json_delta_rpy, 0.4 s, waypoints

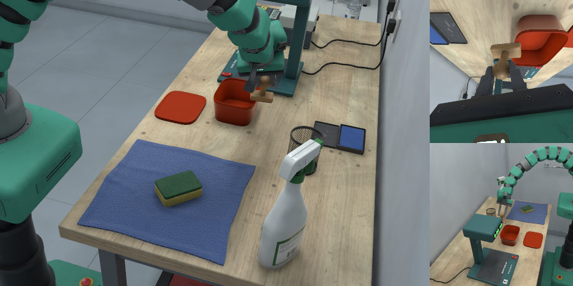R 405 -562 158, 58 -10 -81, -13 97 -21, 30. Camera -662 -714 747, 77 20 -60, 29 -95 6

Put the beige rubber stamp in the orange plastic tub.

{"arm": {"position": {"x": 77.4, "y": 77.8, "z": -6.5}, "rotation": {"roll": 14.3, "pitch": -13.7, "yaw": -21.9}, "grip": 0.24}}
